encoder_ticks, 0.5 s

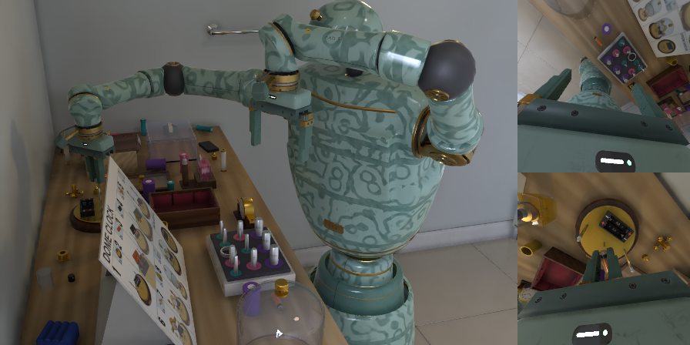R joints 103 77 -90 84 -127 112 -46, 484 -539 871, -5 0 -100, 27 -96 -1, 13. L joints 144 16 -95 100 164 -109 117, 412 20 1092, 0 0 -100, 0 -100 0, 110. Torso joints 209. Base. Camera 1188 650 1493, -68 -60 -42, -66 75 1
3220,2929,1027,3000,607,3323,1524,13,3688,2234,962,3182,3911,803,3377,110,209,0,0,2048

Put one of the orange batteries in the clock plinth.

3190,2865,1024,2865,684,3219,1087,0,3688,2234,962,3182,3911,803,3376,110,209,0,0,2048
